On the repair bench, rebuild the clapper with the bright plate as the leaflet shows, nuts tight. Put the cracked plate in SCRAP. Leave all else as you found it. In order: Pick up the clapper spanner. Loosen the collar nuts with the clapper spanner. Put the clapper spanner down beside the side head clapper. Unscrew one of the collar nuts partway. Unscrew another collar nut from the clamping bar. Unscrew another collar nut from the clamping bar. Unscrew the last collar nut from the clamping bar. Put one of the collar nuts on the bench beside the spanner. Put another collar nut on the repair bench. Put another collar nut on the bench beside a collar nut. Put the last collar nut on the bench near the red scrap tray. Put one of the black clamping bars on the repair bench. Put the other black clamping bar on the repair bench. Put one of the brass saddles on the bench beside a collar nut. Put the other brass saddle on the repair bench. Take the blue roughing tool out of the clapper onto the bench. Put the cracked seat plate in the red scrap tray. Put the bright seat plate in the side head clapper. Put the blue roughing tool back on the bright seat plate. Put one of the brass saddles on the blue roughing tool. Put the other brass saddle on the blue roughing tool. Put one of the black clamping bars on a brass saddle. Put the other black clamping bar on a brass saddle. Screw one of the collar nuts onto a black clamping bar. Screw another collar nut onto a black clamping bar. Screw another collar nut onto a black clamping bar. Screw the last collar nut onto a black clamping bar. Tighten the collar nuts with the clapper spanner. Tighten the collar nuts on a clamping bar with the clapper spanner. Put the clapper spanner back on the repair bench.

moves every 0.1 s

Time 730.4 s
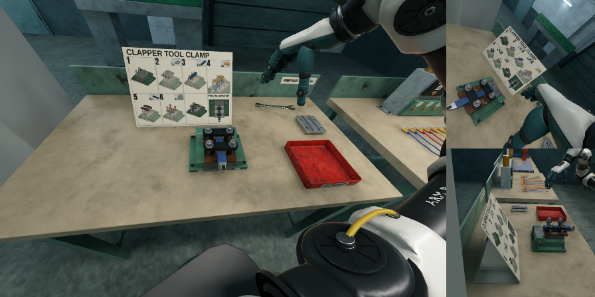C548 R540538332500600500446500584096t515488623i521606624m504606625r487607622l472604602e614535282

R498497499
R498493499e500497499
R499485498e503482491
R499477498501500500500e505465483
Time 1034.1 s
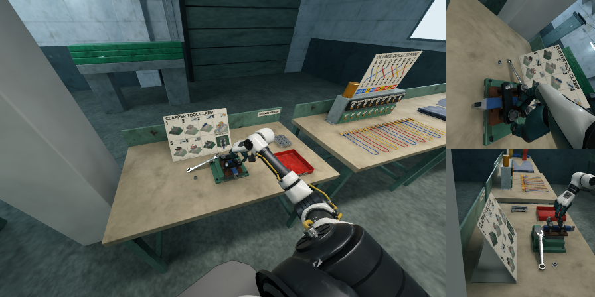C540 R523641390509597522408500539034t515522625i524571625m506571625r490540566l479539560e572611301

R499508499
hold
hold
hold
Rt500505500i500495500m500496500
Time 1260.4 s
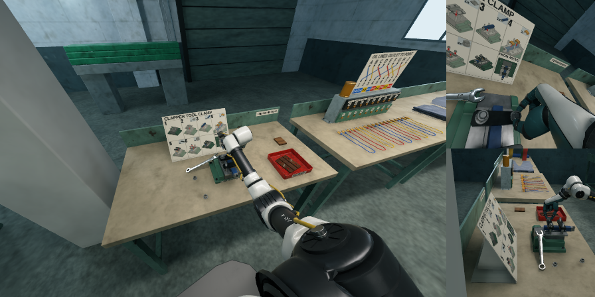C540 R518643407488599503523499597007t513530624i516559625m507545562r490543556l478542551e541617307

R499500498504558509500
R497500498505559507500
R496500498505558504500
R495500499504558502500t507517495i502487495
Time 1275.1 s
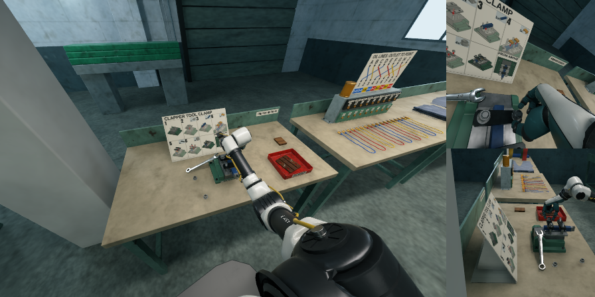C540 R517644406491600501507500600015t515526624i516569625m506543573r490540564l478539557e540618306

R497498500501445487500r500500502
R497498498504445488500l500500502
R498498497505445489500r500500501
R499498497506446491500
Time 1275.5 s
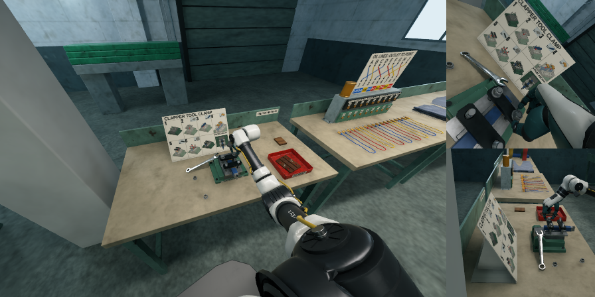C540 R517644406507600506438500578015t515526624i516568625m506543574r490540566l478539559e548614309

R499498497507447493500
R500498497508448495500
R501498497507449497500
R501498497505456499500
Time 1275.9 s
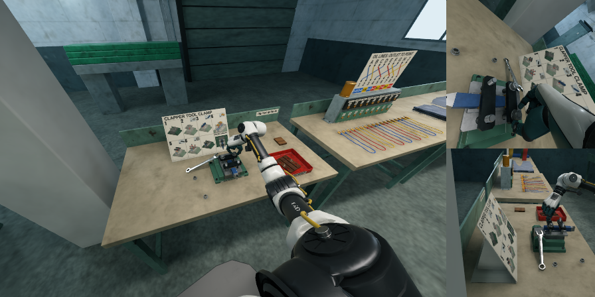C540 R517644406505598521402500520015t515526624i516568625m506543574r490540566l478539559e551607315

R501497498503474500500
hold
hold
hold
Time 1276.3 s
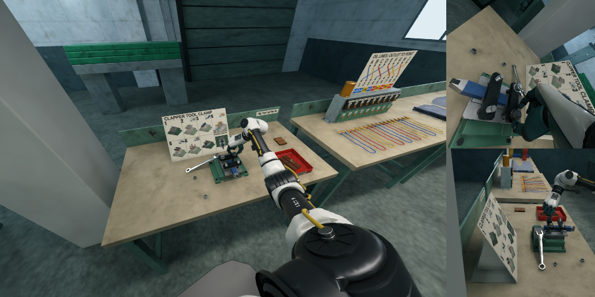C540 R517644406501597523400500505015t515526624i516568625m506543574r490540566l478539559e550603318

R499498498
hold
hold
R499498498
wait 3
Rt500503500i499496500
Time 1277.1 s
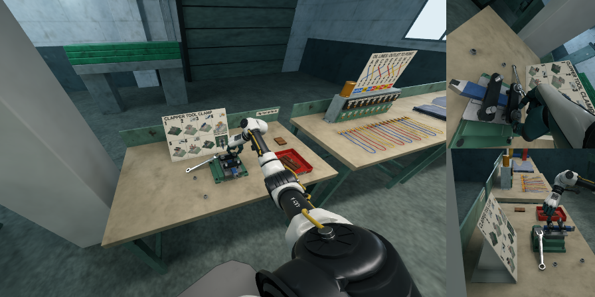C540 R517644406501597523400500505015t515526624i516568625m506543574r490540566l478539559e550603318

hold
Rt500503500i500496500
Rt500503500i500496500
Ri500496500
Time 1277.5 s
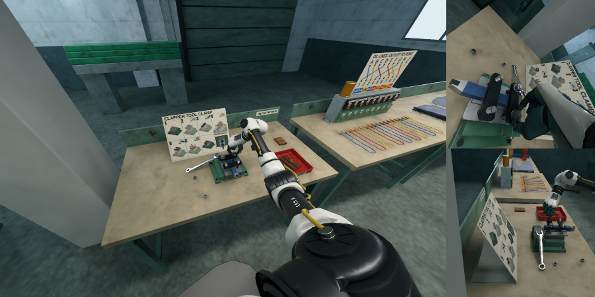C540 R517644406501597523400500505009t515529624i515564625m506543574r490540566l478539559e550603318

Rt500498500i500496500
Ri500495500
Ri500497500
Rt501506499i501495498m500500499r500500499
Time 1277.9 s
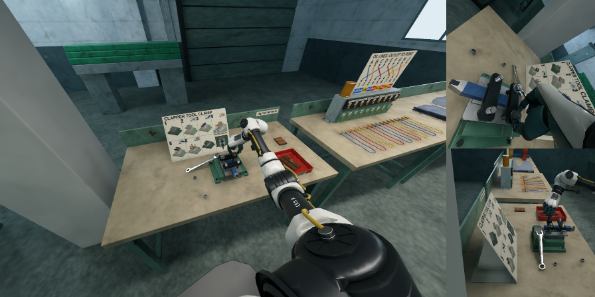C540 R517644406501597523400500505009t515527624i515560626m506543574r490540566l478539559e550603318

Rt501512497i502490496m500500497r500500497l501500498
Rt502517496i503486495
Rt501515496m500500497r500500497l501501497
R500498498499507500500i502486495m500500497r500500497
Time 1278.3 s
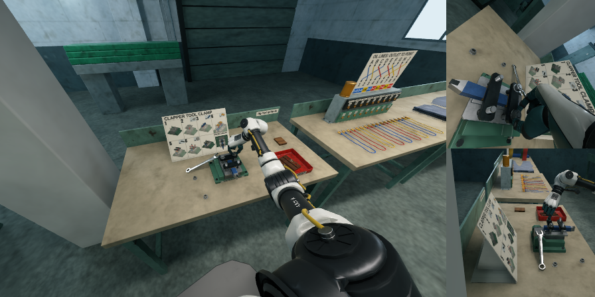C540 R517644406501597523400500506006t515531624i517560625m506543571r490540563l479540557e550603318

R499498498496525501500m500500497r500500497l500500498
R498498499494542501500m500500497r500500497l500500498
R499498500493551503500t503513496m500500497r500500497l500500498
R499498500493553505500
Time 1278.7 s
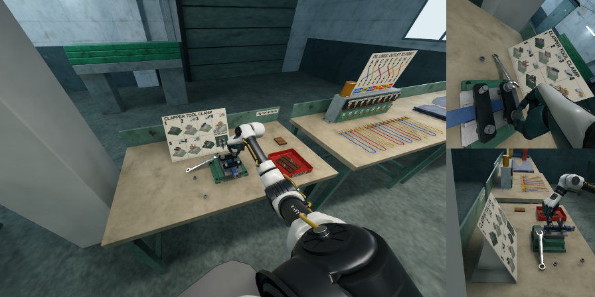C540 R517644406508599512418500557006t513531624i516560625m506544567r490540559l479540554e551609312

R500498500493554508500m500500497r500501498l500501498
R501498500493556510500
R501499499495557512500t505513496m500500497r500501498l500501498
R501499498497557513500
